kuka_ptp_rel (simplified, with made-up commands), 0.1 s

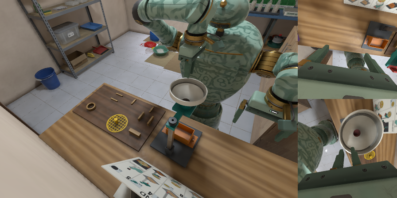R joints 148 13 -93 90 -90 119 -50, 425 -6 379, 2 0 -100, 100 -2 2, 22. L joints 149 51 -112 105 159 -119 91, 480 265 301, 0 0 -100, 0 -100 0, 110. Torso joints 195. Base. Camera 869 161 719, -52 -45 -72, -60 80 -7

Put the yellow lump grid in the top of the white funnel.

R: PTP_REL {A1 -0.13, A2 2.31, A3 -1.82, A4 -0.01, A5 -0.82, A6 0.64, A7 -1.41}
L: PTP_REL {A1 0.06, A2 0.14, A3 0.00, A4 0.10, A5 0.01, A6 -0.03, A7 0.00}
